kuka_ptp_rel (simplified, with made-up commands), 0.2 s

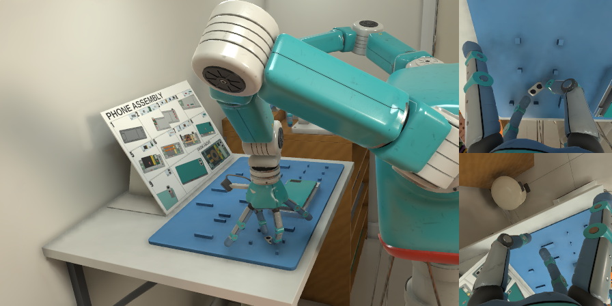R joints 98 80 -82 112 107 -87 -57, 431 -314 126, -1 0 -100, -32 95 0, 22, tips 0 -18 123, 96 0 108, 0 18 123, -96 0 109. L joints 124 54 -123 131 -77 47 40, 342 181 24, -1 0 -100, 72 -70 0, 30, tips 0 22 123, 94 0 111, 0 -21 123, -96 0 108. Torso joints 340. Base. Camera 83 892 480, 40 -85 -33, -91 -39 -9

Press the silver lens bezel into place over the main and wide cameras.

L: PTP_REL {A1 -0.36, A2 -0.42, A3 -0.10, A4 -0.14, A5 -0.50, A6 -0.31, A7 0.43}
L: GRIP(30.0)
